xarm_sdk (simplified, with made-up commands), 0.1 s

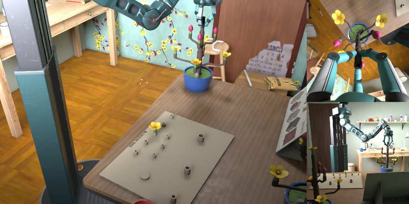R 589 217 335, 1 0 -100, -100 5 -1, 9, tips 0 -12 151, 12 7 151, -10 6 151. Base. Camera 248 -1156 824, 7 83 -55, 100 -8 0
arm.set_servo_cartesian([588.6, 216.6, 334.6, -179.3, 0.2, -92.7])
arm.set_gripper_position(51)
arm.move_thumb(0.0, -12.1, 150.7)
arm.move_index(12.3, 7.1, 150.6)
arm.move_middle(-10.4, 6.0, 151.1)
base.move(0.0, 0.0, 0.0)

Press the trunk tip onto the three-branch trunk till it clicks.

arm.set_servo_cartesian([590.3, 217.0, 337.1, -178.9, 0.4, -92.7])
arm.set_gripper_position(149)
arm.move_thumb(0.0, 6.4, 139.2)
arm.move_index(-15.3, -8.9, 127.6)
arm.move_middle(18.6, -10.5, 125.6)
base.move(0.1, 0.0, 0.0)
